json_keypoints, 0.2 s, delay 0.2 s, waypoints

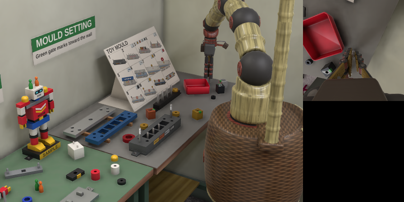R 222 -772 54, 0 0 -100, -3 -100 0, 9. Base. Camera 149 1698 1017, 14 -90 -42, -99 -15 0
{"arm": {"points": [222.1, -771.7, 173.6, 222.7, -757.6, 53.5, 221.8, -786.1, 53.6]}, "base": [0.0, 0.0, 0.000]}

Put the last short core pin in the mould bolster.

{"arm": {"points": [221.9, -772.3, 188.6, 222.6, -758.0, 68.7, 221.7, -785.5, 68.6]}, "base": [0.1, -0.4, 0.000]}
